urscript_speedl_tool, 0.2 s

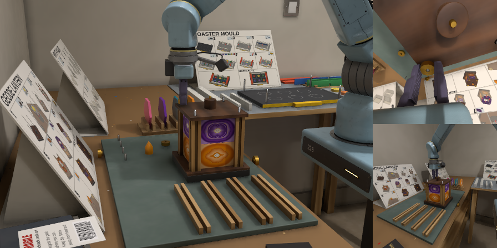R -7 226 956, 0 100 0, 7 0 -100, 22. Base. Camera 406, 0 29 96, 100 0 0

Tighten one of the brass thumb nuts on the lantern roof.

speedl(in_tool([-0.023, -0.005, 0.000, 0.00, 0.01, 2.14]), a=5)
rq_move(195)
set_base([0.000, 0.000, 0.00])
